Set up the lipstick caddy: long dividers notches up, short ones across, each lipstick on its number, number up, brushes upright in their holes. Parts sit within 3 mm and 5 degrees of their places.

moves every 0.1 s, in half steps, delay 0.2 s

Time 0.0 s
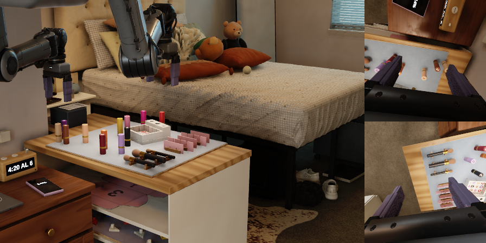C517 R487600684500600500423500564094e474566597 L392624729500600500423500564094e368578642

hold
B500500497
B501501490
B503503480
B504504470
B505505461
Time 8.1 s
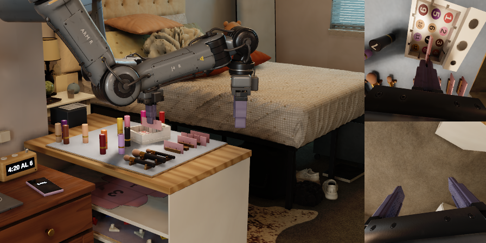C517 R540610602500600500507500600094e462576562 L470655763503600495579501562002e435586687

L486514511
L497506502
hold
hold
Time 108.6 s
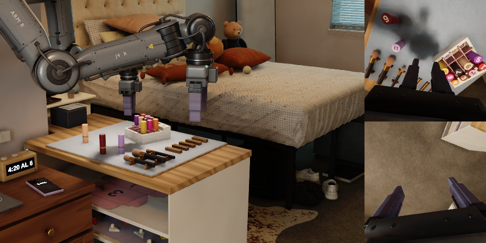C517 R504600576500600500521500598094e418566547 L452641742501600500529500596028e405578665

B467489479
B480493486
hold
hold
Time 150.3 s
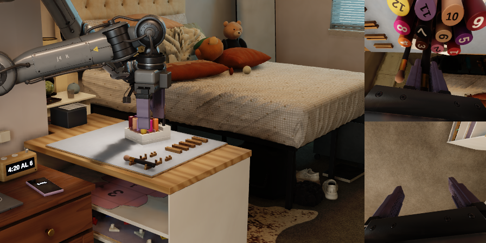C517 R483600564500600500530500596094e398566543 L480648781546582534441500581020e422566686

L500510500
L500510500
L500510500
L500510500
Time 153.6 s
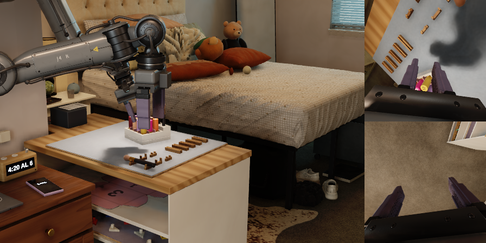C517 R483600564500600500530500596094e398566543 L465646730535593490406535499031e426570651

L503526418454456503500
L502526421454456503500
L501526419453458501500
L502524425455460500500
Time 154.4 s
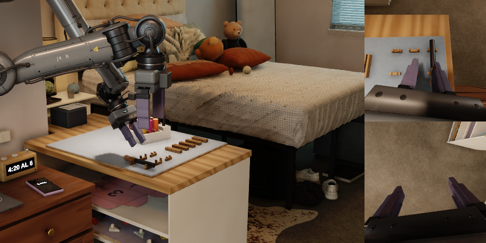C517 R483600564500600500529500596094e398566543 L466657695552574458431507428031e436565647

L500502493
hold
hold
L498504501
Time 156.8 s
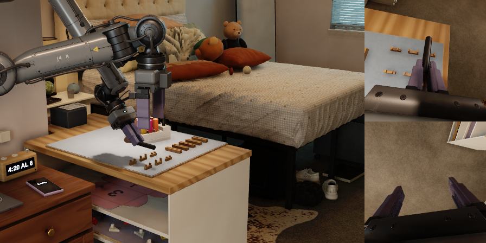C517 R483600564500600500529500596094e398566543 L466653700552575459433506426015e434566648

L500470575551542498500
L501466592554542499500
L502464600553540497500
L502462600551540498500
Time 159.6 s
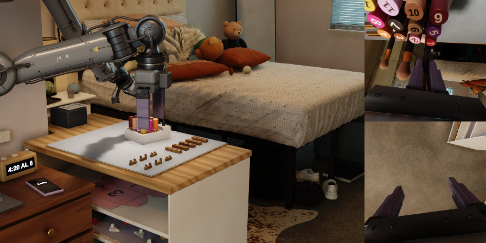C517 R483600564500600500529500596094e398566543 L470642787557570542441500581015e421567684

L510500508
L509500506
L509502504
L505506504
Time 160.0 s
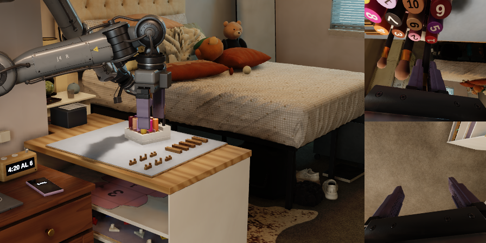C517 R483600564500600500529500596094e398566543 L473642789557570542441500581015e421566686

L502508503
L500510500
L499512498
L500512500
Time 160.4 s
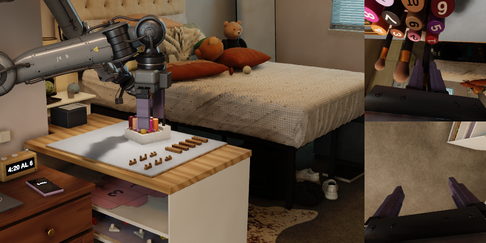C517 R483600564500600500529500596094e398566543 L473644789557570542441500581015e421565688

L500510500
L500510500
L500510500
L500510500
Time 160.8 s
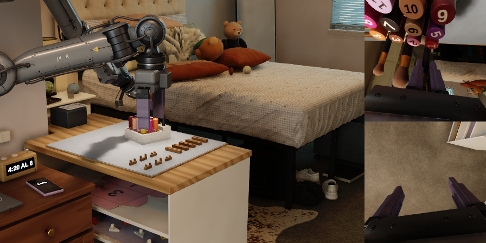C517 R483600564500600500530500596094e398566543 L473646789557570542441500581015e420565690

L500510500
L500510500
L500510500
L500510500
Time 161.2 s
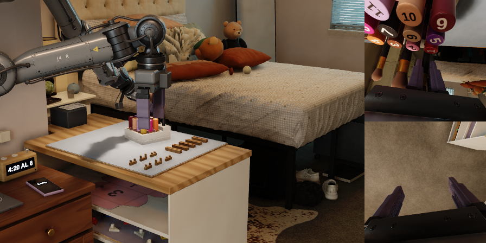C517 R483600564500600500529500596094e398566543 L473648789557570542441500581015e419564692

L500510500
L500510500
L500510500
L500510500
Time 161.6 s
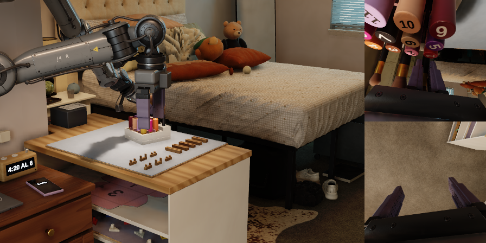C517 R483600564500600500530500596094e398566543 L473651789557570542441500581015e418563694

L500510500
hold
hold
hold
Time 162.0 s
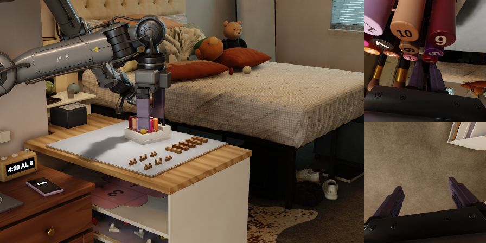C517 R483600564500600500530500596094e398566543 L473653789557570542441500581015e417562697

L500500500500500500510
L500500500500500500508
hold
hold
L496496498
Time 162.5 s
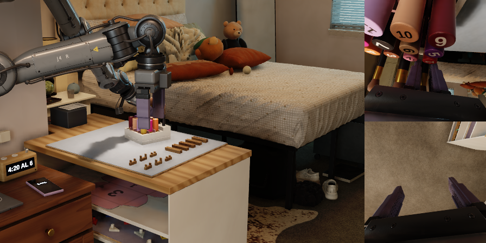C517 R483600564500600500530500596094e398566543 L473653789557570542441500581025e417562697

L487486491e513516464
L477472482500500500540
L466458472500500500540
L455446467500500500540
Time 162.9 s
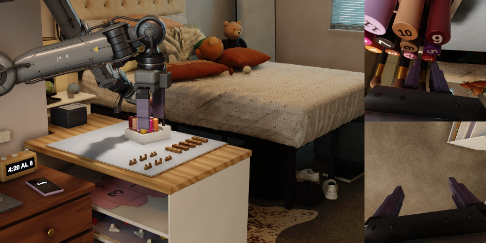C517 R483600564500600500530500596094e398566543 L471649787557570542441500581023e419566689

L451440464500500500540
L451440464500500500527
L453440466e518504446
L457448470
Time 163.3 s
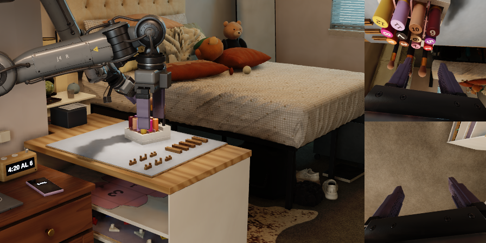C517 R483600564500600500530500596094e398566543 L460636779557571542441500581063e421571672

L469462477
L480478487
hold
L500498500
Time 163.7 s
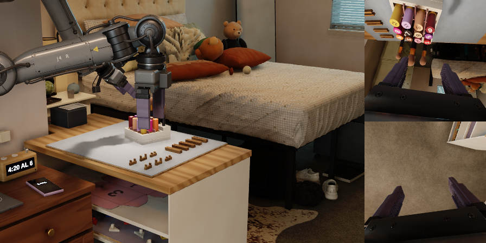C517 R483600564500600500530500596094e398566543 L453628774557571542441500581070e424570665

hold
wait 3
L501498502
hold
hold
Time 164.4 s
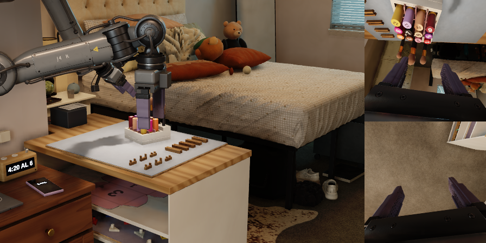C517 R483600564500600500530500596094e398566543 L453627774557570542441500581070e424570665

hold
hold
hold
hold
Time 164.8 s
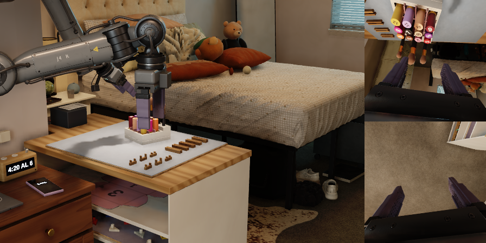C517 R483600564500600500529500596094e398566543 L453627774557570542441500581070e424570666

hold
hold
hold
hold
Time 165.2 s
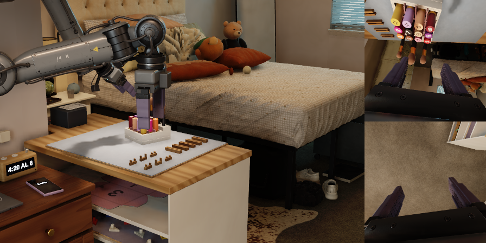C517 R483600564500600500530500596094e398566543 L453627774557570542441500581070e424570666

done
